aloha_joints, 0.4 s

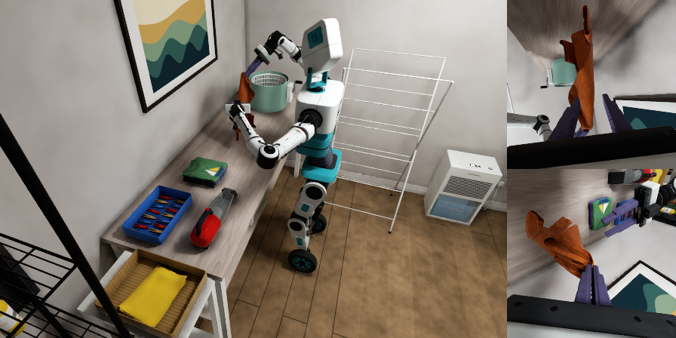R joints 115 39 -67 105 98 -79 -84, 474 -42 461, 52 51 -68, 15 73 66, 3. L joints 83 74 -70 119 133 -37 -39, 466 110 353, 36 -89 -29, 93 37 0, 50. Torso joints 401. Base. Camera -153 1513 1111, 28 -73 -62, -94 -35 0
[1.454, 1.289, -1.221, 2.077, 2.321, -0.648, -0.678, 0.39, 2.015, 0.680, -1.172, 1.834, 1.712, -1.385, -1.473, 0.02, 0.401, 0.000, 0.000, 0.000]

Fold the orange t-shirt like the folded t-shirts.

[1.468, 1.286, -1.246, 2.116, 2.247, -0.590, -0.597, 0.39, 2.068, 0.649, -1.231, 1.837, 1.600, -1.442, -1.266, 0.01, 0.401, 0.000, 0.000, 0.000]
